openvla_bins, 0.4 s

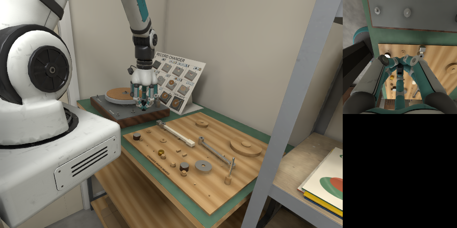R -112 -37 806, -7 91 40, 98 15 -16, 12, tips 0 -13 146, 12 -4 146, 8 12 146, -8 12 146, -13 -4 147. Base. Camera 436, 8 -91 -41

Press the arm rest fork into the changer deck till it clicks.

88 109 187 129 130 128 1 128 128 128 128 128 128 128 128 128 128 128 128 128 128 128 128 128 128
